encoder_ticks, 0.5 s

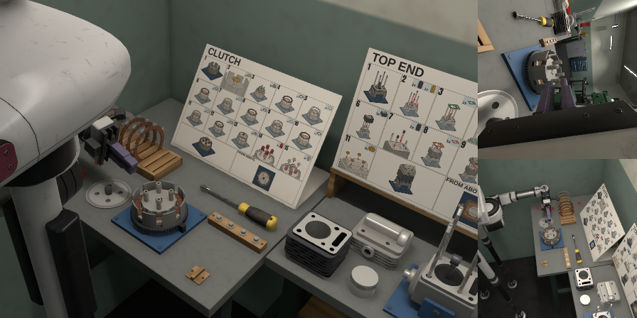R joints -94 64 93 103 -137 -92 -3, 574 86 908, -18 -94 -28, -5 -28 96, 13. Torso joints 651. Base. Camera -182 -522 1643, 74 33 -59, 45 -89 6
981,2773,3110,3219,486,996,2019,13,651,0,0,2048

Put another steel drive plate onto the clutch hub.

1080,2983,3046,3207,653,1030,1974,18,651,0,0,2048
